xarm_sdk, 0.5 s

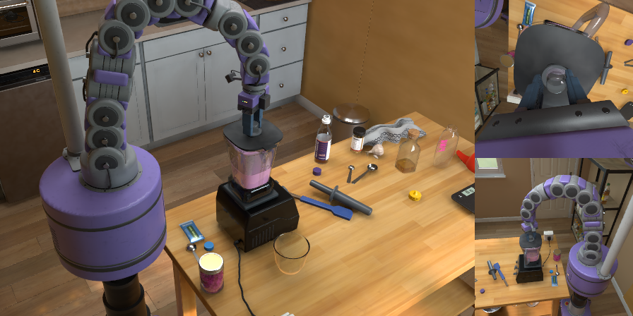R 438 -108 426, -2 0 -100, 86 51 -1, 42. Base. Camera -203 -1202 1241, 38 71 -59, 88 -47 1
arm.set_servo_cartesian([438.3, -107.6, 425.8, -179.2, -0.6, 120.8])
arm.set_gripper_position(376)
base.move(0.0, 0.0, 0.0)

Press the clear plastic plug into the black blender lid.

arm.set_servo_cartesian([442.7, -106.8, 423.6, -179.3, -0.9, 120.2])
arm.set_gripper_position(0)
base.move(0.0, -0.1, 0.0)
